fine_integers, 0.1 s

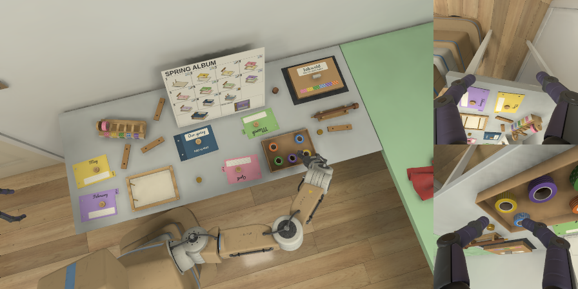R 133 -853 68, 38 -35 -86, 67 74 0, 50, tips 0 -34 146, 0 32 146. L 485 293 127, 3 -23 -97, 100 10 1, 94, tips 0 56 146, 0 -55 147. Base. Camera 95 -374 1264, 21 -12 -97, -46 -89 1
13297,-85276,6818,9473,24482,-2625,4981,0,-3391,14637,0,3249,14623,48491,29325,12696,19881,21925,-2227,9407,0,5557,14610,0,-5510,14660,0,0,0

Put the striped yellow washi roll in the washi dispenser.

13386,-85371,6344,9471,24478,-2616,4998,0,-3390,14641,0,3276,14624,48492,29314,12711,19872,21912,-2246,9426,0,5617,14616,0,-5573,14642,1,-1,0
